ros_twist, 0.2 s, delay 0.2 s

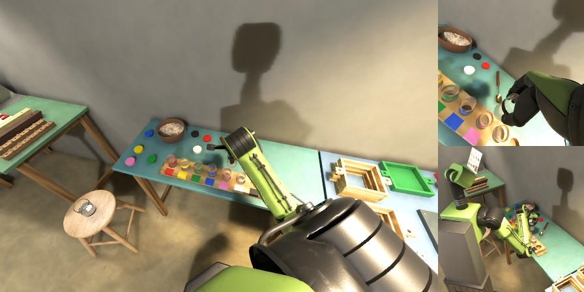R 448 -293 169, 1 1 -100, 79 -62 0, 33, tips 15 19 125, 23 66 125, 6 67 126, -10 42 56. Base. Head -30 49. Camera 117 -39 702, 57 -33 -75, -50 -87 0

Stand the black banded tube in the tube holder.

twist: {linear: {x: -0.168, y: -0.116, z: -0.034}, angular: {x: -0.18, y: -0.08, z: -0.72}}
gripper: {position: 0.018}
thumb: {thumb_x: 0.000, thumb_y: 0.000, thumb_z: 0.000}
index: {index_x: 0.000, index_y: 0.000, index_z: 0.000}
middle: {middle_x: 0.000, middle_y: 0.000, middle_z: 0.000}
ring: {ring_x: 0.000, ring_y: 0.000, ring_z: 0.000}
cmd_vel: {linear: {x: 0.000, y: 0.000}, angular: {z: 0.00}}
head: {pan: 0.00, tilt: 0.00}
